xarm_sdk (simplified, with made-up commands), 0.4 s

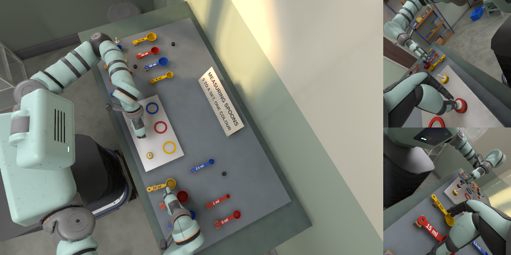R 451 -293 64, 0 0 -100, 0 100 0, 81, tips 13 -10 103, 18 89 104, 4 89 105. L 444 -3 66, -1 6 -100, 0 100 6, 0, tips 13 -31 105, 14 -45 106, 5 -37 55. Base. Camera 477 -267 898, 19 24 -95, 90 -42 8
right.set_servo_cartesian([451.2, -293.0, 63.9, 180.0, -0.1, 179.9])
right.set_gripper_position(850)
right.move_thumb(12.6, -10.2, 103.2)
right.move_index(17.7, 88.8, 104.3)
right.move_middle(3.6, 89.2, 105.0)
left.set_servo_cartesian([444.4, -2.7, 66.2, 176.4, -0.9, 179.8])
left.set_gripper_position(0)
left.move_thumb(13.0, -31.2, 104.7)
left.move_index(13.6, -45.3, 105.6)
left.move_middle(5.4, -36.7, 55.1)
base.move(0.0, 0.0, 0.0)

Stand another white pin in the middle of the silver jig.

right.set_servo_cartesian([451.2, -292.9, 64.0, 180.0, -0.1, 179.9])
right.move_index(17.8, 89.0, 104.4)
right.move_middle(3.6, 89.5, 105.0)
left.set_servo_cartesian([444.8, 1.2, 65.7, 181.9, -0.9, 179.8])
left.move_thumb(13.0, -39.2, 101.7)
left.move_index(14.7, -37.8, 102.9)
left.move_middle(5.4, -37.7, 54.1)
base.move(-0.2, 0.0, 0.0)
